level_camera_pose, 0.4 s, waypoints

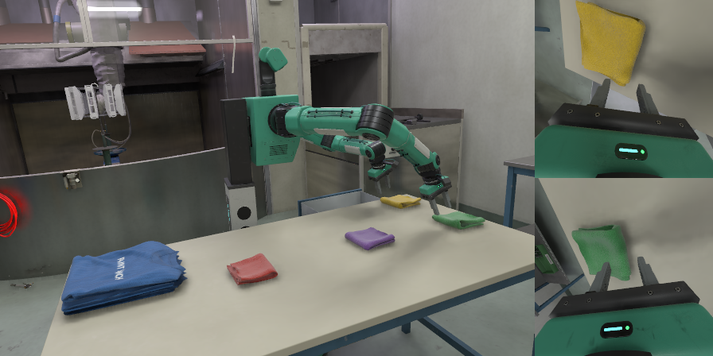R 661 504 1357, 34 94 4, -89 33 -31, 50. L 527 497 1671, 24 95 19, -83 30 -46, 50. Base. Camera 1383, -2 23 97, 100 7 0
R665626589534594504411533469050 L632624668524595519417530454050 B500500500

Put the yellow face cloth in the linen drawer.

R670629588538593503412537469050 L638629658530592524415537463050
